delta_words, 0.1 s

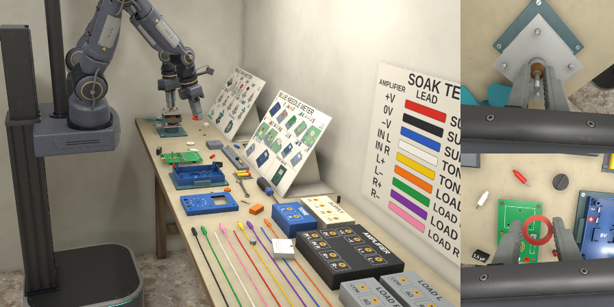R -105 453 1689, 24 96 13, 45 0 -89, 35. L -248 513 2070, 6 100 -1, -54 2 -84, 15. Base. Camera 646, 1 34 94, 100 -3 0

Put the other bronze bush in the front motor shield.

R right 0 close 34 L down 2 cw 9 tipleft 1 close 15 B500500500
